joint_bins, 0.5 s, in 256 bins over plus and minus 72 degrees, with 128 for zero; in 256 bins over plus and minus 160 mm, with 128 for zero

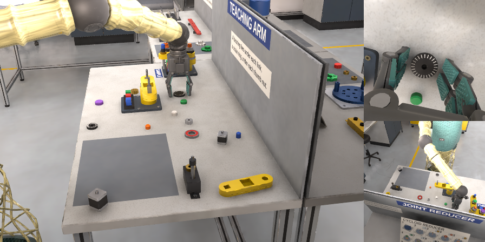R joints 100 -11 54 56 -58 -66 -35, 847 257 18, 0 0 -100, 100 3 0, 63. Torso joints 659. Base. Camera 699 -1199 652, 9 88 -47, 99 -12 -2

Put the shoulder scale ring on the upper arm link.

129 128 128 128 128 128 128 86 128 128 128 128
